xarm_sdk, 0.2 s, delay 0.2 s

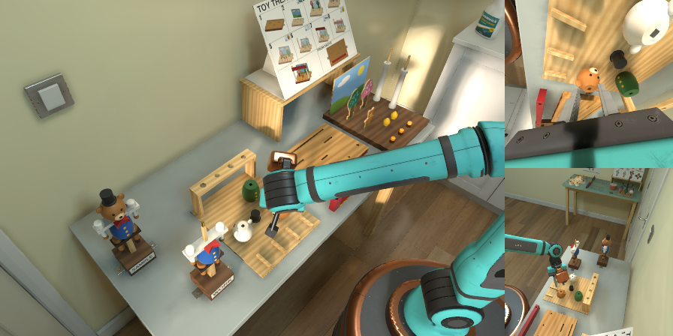R 495 274 87, 35 -35 -87, 71 70 0, 34. Camera 69 709 875, 54 -42 -73, -62 -79 0
arm.set_servo_cartesian([495.2, 273.6, 86.8, 179.7, 29.8, 134.6])
arm.set_gripper_position(262)

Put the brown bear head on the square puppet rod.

arm.set_servo_cartesian([497.7, 269.9, 81.9, 180.1, 29.9, 133.8])
